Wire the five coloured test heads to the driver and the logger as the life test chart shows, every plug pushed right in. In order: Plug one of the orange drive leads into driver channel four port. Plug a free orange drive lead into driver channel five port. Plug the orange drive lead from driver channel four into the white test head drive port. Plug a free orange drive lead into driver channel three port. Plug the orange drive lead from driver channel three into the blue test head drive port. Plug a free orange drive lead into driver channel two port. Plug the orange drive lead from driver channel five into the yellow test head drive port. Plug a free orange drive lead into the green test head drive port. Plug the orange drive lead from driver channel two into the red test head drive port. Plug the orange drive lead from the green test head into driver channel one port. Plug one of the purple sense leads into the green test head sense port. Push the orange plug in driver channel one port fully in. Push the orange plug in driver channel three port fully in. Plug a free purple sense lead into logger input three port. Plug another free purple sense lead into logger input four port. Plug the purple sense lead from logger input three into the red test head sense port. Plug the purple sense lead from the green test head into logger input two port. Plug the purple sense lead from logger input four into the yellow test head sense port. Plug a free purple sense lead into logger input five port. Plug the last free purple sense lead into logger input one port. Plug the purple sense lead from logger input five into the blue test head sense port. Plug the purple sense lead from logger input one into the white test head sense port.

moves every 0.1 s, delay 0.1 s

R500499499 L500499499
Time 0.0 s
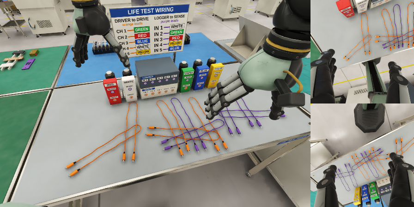C546 R548563309500600501401500514126t500425645i523574647m500574647r477574647e608492264 L456557354500600500599500485126t500576645i523426647m500426647r477426647e410487294 E509546

Li500498499r500498499
Li500490495r500490495
Li500486493r500486493
Li500480489r500480489
Li500485491r500485491
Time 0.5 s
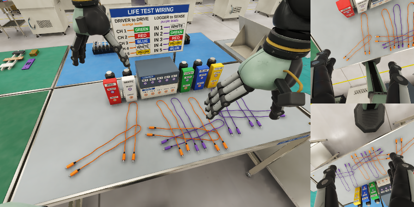C546 R548563309500600500401500514126t500425645i523574647m500574647r477574647e608492264 L456557354500600500599500485126t500576645i523415642m500426647r477415642e410487295 E509546

Li500487491r500487491
Li500491493r500491493
hold
hold
Ri500503499r500503499
Ri500511495r500511495
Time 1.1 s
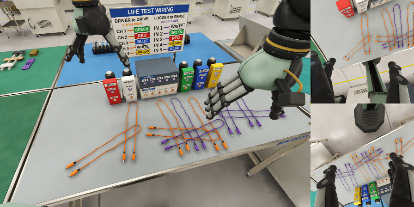C546 R548563309500600500401500514126t500425645i523574647m500574647r477574647e608492264 L456557354500600500599500485126t500576645i523398630m500426647r477398630e410487295 E509546

Ri500517491r500517491
Ri500521487r500521487
Ri500517489r500517489
Ri500511492r500511492
Ri500507494r500507494
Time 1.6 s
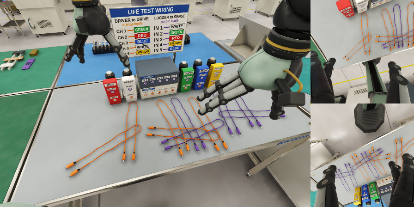C546 R548563309500600500401500514126t500424645i523597634m500574647r477597634e608492264 L456557354500600500599500485126t500576645i523398630m500426647r477398630e410487295 E509546

hold
hold
R500497498 L500497498
R500490498e499491501 L500490498e501491501
R500482499e499482502 L500481498e501482502
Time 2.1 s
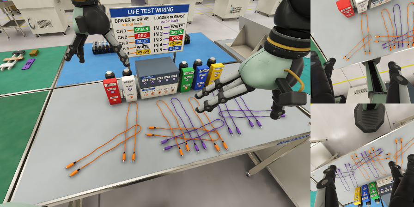C546 R548562309500600500401500514126t500424645i523602629m500574647r477602629e608493264 L456556354500600500599500485126t500576645i523398630m500426647r477398630e411487294 E509546

R499476499e499478502 L500476499e502478501
R499474498e498478500 L499474499e504478500
R500478499e499480500 L500477499e503480501
R500480499e500480502 L500480499e502481502
R500485499e501483503 L500486499e499483503
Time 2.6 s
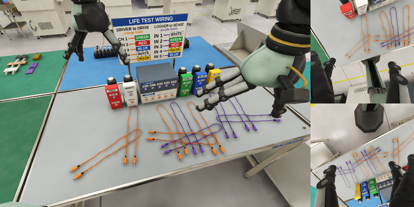C546 R548561309500600501401500514126t500424645i523602629m500574647r477602629e608493264 L456555354500600500599500485126t500576645i523398630m500426647r477398630e411487294 E509546

R500492499e501489503 L500492499e498489503
hold
hold
hold
hold
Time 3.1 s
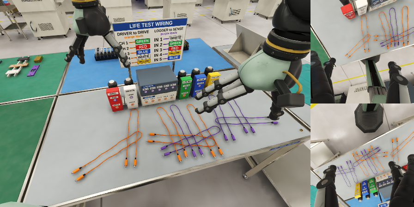C546 R548563309500600500401500514126t500424645i523602629m500574647r477602629e608492264 L456557354500600500599500485126t500576645i523398630m500426647r477398630e410487294 E509546

hold
B503495506
B510485517
B517474530
B524464541
B529457550
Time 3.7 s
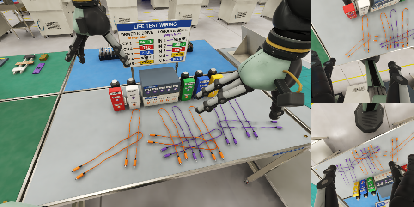C546 R549563310500600501401500514126t500424645i523602629m500574647r477602629e610493266 L456557355500600500599500485126t500576645i523398630m500426647r477398630e413487296 E509546

B533453556
B535450560
B535450560
B533453556
B529458550
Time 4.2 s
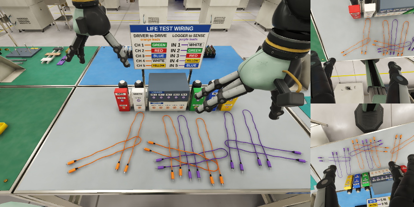C546 R548563309500600500401500514126t500424645i523602629m500574647r477602629e608492265 L456557354500600500599500485126t500576645i523398630m500426647r477398630e410487295 E509546

B524465542
B517474530
B510484518
hold
hold
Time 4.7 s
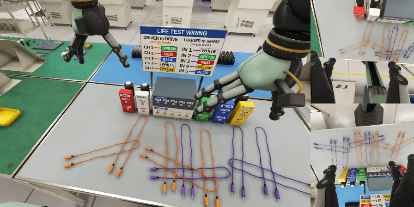C546 R548563309499600500401499514126t500424645i523602629m500574647r477602629e607492263 L455557354500600500599500485126t500576645i523398630m500426647r477398630e408487293 E509546

hold
hold
hold
hold
hold
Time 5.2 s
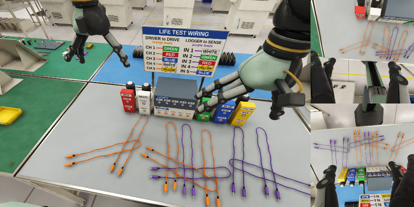C546 R548563309500600500401500514126t500424645i523602629m500574647r477602629e609492265 L456557354500600500599500485126t500576645i523398630m500426647r477398630e411487295 E509546

hold
hold
R500502498t500503500m500498500 L499503496t500497500m500503500
R502507499500498500500t500506500m500494500e501500498 L500508495t500494500m500506500e498500499
R503510499501495500500t500509500m500491500e502499496 L500514493t500491500m500509500e496500497
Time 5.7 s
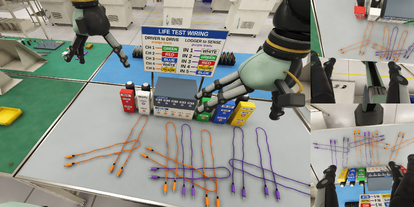C546 R548563309500600501401500514126t500425645i523602629m500573647r477602629e609493265 L456558354500600500599500485126t500575645i523398630m500427647r477398630e410487295 E509546

R503511498501492501500t500510500m500490500e504501495 L500519490500501500500t500490500m500510500e492503500
R503513498501488501500t500510500m500490500e504500493 L500525486499502501500t500490500m500511500
R504513498502485501500t500508500m500489500e504499492 L499530484498503501500t500492500m500511500
R504513498503483501500t500506499m500489499e507503494 L499535483498505501500t500494500m500511500
R504514498503480502500t500506499m500489499e510508497 L499539481498506501500t500494500m500511500
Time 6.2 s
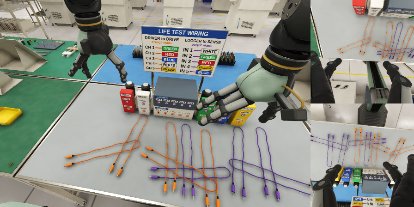C546 R550570309499600502400499496102t500439646i523602629m500558647r477602629e611492261 L456570348498600498598501483101t500561646i523398630m500442647r477398630e405489295 E509546

R504515498502479502500t500506500m500490500 L499539481498505502500t500494499m500511498
R505515498502480502500t500507500m500489496 L500538481498505502500t500493499m500511494
R505515498502480502500t500508500m500489491 L500538480498506502500t500492499m500511490e494519515
R504514498502480502500t500509500m500489487 L499538480498506502500t500491500m500511487e497518516
R504514498502479502500t500509497m500490488 L498539481497506502500t500491497m500510489e501515515
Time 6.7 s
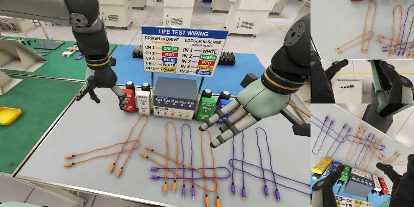C546 R552579309494600505409496459075t500447645i523602629m500540643r477602629e617498259 L455591338494600495596504472074t500553645i523398630m500461641r477398630e400498301 E509546

R504515498501479502500t500509494m500490492 L499539481498505502500t500491494m500510494
R504515498501480503500t500509491m500490496 L500538481498505502500t500491491m500510498
R505514498501480503500t500509489m500494499 L499537481498506502500t500490488m500506499
R505514498501480503500t500510488m500495500 L499538481498506502500t500490489m500506500e506521519
R504515498501480503500t500510492m500495500 L499539480498505502500t500490492m500505499e505529522
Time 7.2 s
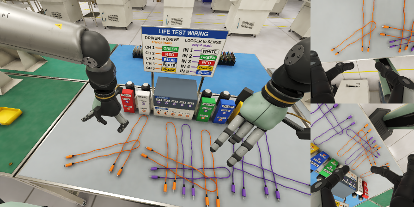C546 R555587308487599503432494426046t500461637i523602629m500525630r477602629e622504259 L455613328489599491592506461045t500538637i523398630m500475631r477398630e401507309 E509546

R503515498500480503500t500508496m500495500 L499539481499505502500t500492496m500504500e506533522
R503514499500480502500t500507499 L498539483499506502500t500494499
R503515499500480502500t500506500 L498539482498506503500t500495501
R503515498500480503500t500507500 L499539482498505503500t500496501e514532519
R504514498500480503500t500504499i500499501m500494498r500499501 L499539483499505502500t500496499i500501500m500506497r500501500e510538517
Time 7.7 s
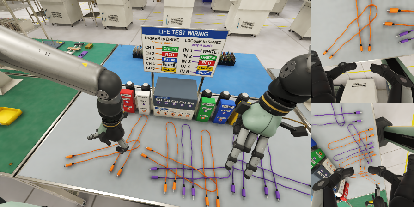C546 R557596308482598498466492406028t500474629i523602629m500520630r477602629e626510261 L454635318484598488587509451029t500527629i523398630m500480631r477398630e406522321 E509546

R503514499500481503500t500500501i500501500m500500501r500501500 L499539484499504502500t500499500i500500499m500501500r500500499
R501514499499484502500t500502500m500501500 L498535486500503501500t500497500i500499499m500499500r500499499
R501515498499487501500m500503501e500510511 L498530489t500496499i500500501m500504499r500500501e506529507
R501513499500491501500t500502500e502513510 L499523492500501500500t500497500i500499500m500498501r500499500e499529504
R501511499500496501500e503512507 L499517495e499522502
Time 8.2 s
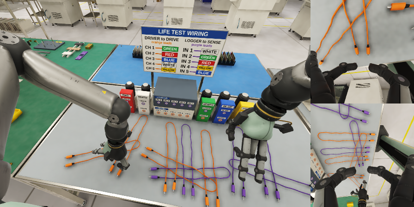C546 R558604308480597490498489401024t500477629i523603629m500519630r477603629e626515264 L454655311480597488583510446023t500523629i523397629m500482630r477397629e411540328 E509546

R500509498500498500500e501508506 L499511497m500497501
R500506498 L500507498
R500503499
hold
R499499499
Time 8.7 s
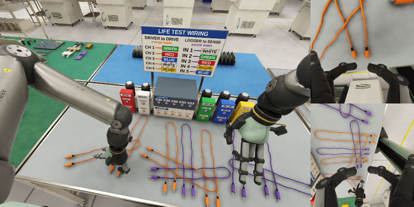C546 R559609308480597489503489401023t500479629i523603629m500520631r477603629e627518266 L454661310480597488583510446022t500521629i523398629m500481631r477398629e411546329 E509546

hold
hold
hold
R499499498
R499498498 L499499498
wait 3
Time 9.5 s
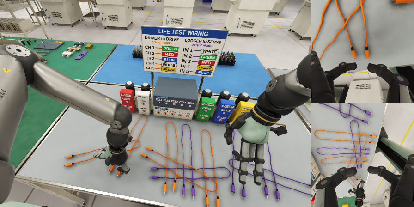C546 R559608307480597489503489401023t500479629i523603629m500520631r477603629e627518266 L454661309480597488583510446022t500521629i523398629m500481631r477398629e411546329 E509546

L501506500
L503513501
L505519502
Re499500502 L505523502501499500500e505523502
L502521501e498527499
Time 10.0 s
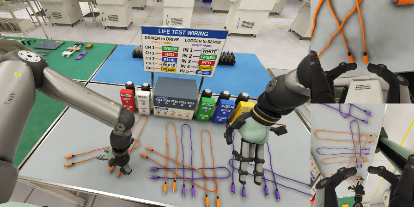C546 R559608307480597489503489401023t500479629i523603629m500520631r477603629e627518266 L456668310480597488583511446022t500521629i523398629m500481631r477398629e414550330 E509546

L500517499
L499513499
L499509499
L500504499
L499503499t500497501m500504500
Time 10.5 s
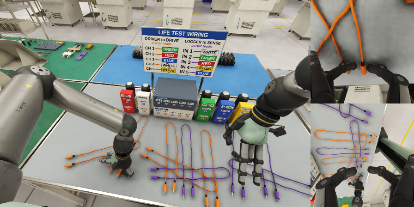C546 R559610307480597489503489401023t500479629i523603629m500520631r477603629e627519267 L456676311480597488584511446021t500520627i523398629m500481631r477398629e414560330 E509546

L498502500500500500500t500497502m500505500
L498502500t500497502m500505500
Lt500498502m500505500
Lt500499502m500505500
Lt500499502m500505500
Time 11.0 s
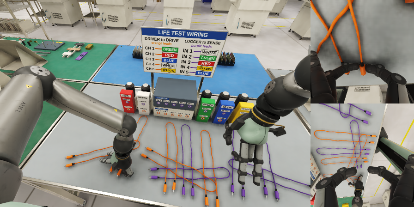C546 R559610308480597489503489401023t500479629i523603629m500520631r477603629e627519267 L456676311481597488584510446011t500515627i523398629m500487631r477398629e414561329 E509546

Lt500503502m500501500
Lt500500501i500501501m500505497r500501501
Lt500497499i500504504m500509494r500504504
Lt500495498i500507506m500511493r500507506
L498500499t500494498i500507506m500511494r500507506
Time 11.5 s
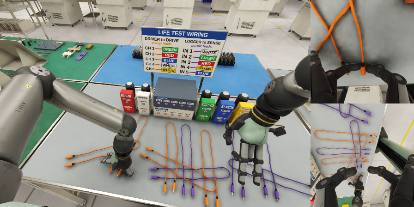C546 R559610308480597489503489401023t500479629i523603629m500520631r477603629e627519267 L456676311481597488584510446008t500515627i523400631m500490629r477400631e414561329 E509546

L498496499i500507505r500507505
L499491499t500494498i500507505m500511495r500507505
L500486499t500495499i500506505m500507497r500506504
L500483499t500497500i500507504m500505499r500507504
L500481499i500505503m500505498
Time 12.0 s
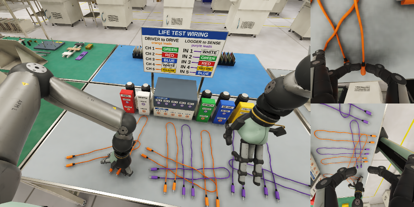C546 R559610307480597489503489401023t500479629i523603629m500520631r477603629e627519267 L456672310480597488584511446007t500515628i523408638m500491630r477410639e413558329 E509546

L500483499i500501500r500505503
L499487499r500505502
L499492500
hold
L500499499i500494496r500502501
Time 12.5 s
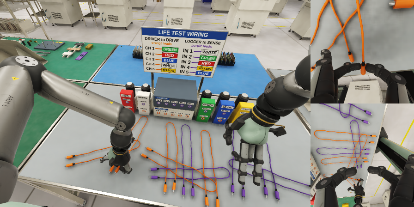C546 R559610307480597489503489401023t500479629i523603629m500520631r477603629e627519267 L456665311480597488584511446008t500515629i523416643m500490631r477418643e411553329 E509546

hold
hold
L505496502500499500500t500495497i500494496m500508495r500499500
L512492506500496500500t500493496i500495497m500512493r500499500
L520490511501489501500i500496498r500501501
L525491514501481502500t500492496m500512493r500503501
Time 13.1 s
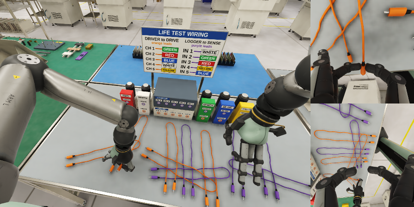C546 R559610307480597489503489401023t500479629i523603629m500520631r477603629e627519267 L460663313480597487586511451007t500515629i523412641m500491630r477419644e413553329 E509546

L526493514501474502500t500491495m500513492r500502501
L525495514501470502500t500489494i500501501m500515490r500502500e514500504
L523497514501468503500t500488493i500502501m500518488r500501500e518495504
L523497513501468503500t500487492m500520486e516498503
L523498512500468503500t500485491m500522484e512505503
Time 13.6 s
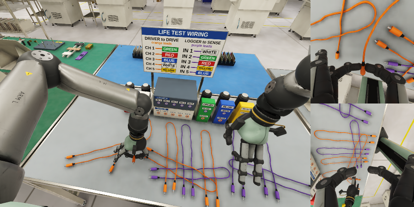C546 R559609307480597489503489401023t500479629i523603629m500520631r477603629e627519267 L474660321484597479599516501006t500514629i523412641m500491630r477422645e422551332 E509546

L523499512499468502500t500484490i500503501m500524482e509507503
L522500513499468502500i500504502e507510501
L522500513499468502500i500504502e507511502
L522500513499467502500i500505502e505513501
L523500513499467502500e505512500
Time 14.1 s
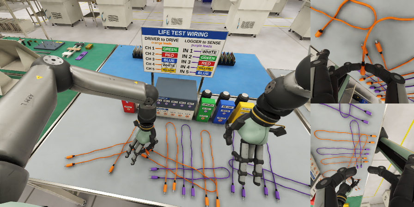C546 R559609307480597489503489401023t500479629i523603629m500520631r477603629e627519266 L487660328496595470578522558005t500514629i523417643m500491630r477422645e427555332 E509546

L523501512498468502500i500504502e505513499
L523501513498468501500
L522502512498467501500
L522501512498468500500
L522501513497468500500
